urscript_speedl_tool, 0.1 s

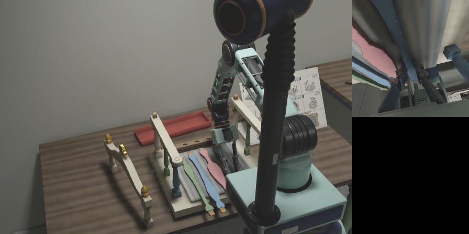R 177 1124 1258, 18 82 -55, 95 1 32, 25. Base. Camera 1169, -3 56 83, 100 5 0

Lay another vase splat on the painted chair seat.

speedl(in_tool([0.000, 0.000, 0.000, 0.00, 0.00, 0.00]), a=5)
rq_move(185)
set_base([0.000, 0.000, 0.00])
